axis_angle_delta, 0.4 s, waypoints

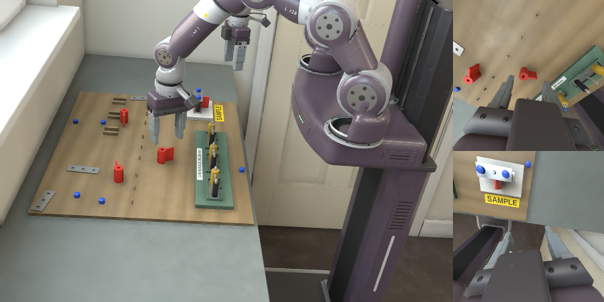R 288 -368 145, 0 1 -100, 34 -94 -1, 68. L 475 20 86, 0 0 -100, -87 -49 0, 59. Base. Camera 448 1184 759, -9 -85 -52, -99 5 11

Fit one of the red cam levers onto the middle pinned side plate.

right position: 0.0 0.0 0.0
left position: 0.1 0.0 -4.7
base: 0.0 0.0 0.0
